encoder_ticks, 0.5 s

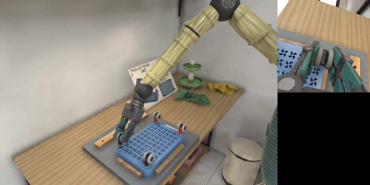R joints 132 -11 32 96 49 -22 77, 706 295 137, 5 64 -76, 100 -7 1, 31. Torso joints 555. Camera 218 773 691, 56 -70 -44, -79 -62 -2
3548,1922,2415,3139,2610,1796,2920,31,555

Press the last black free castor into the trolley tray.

3531,1925,2417,3137,2609,1808,2909,0,555
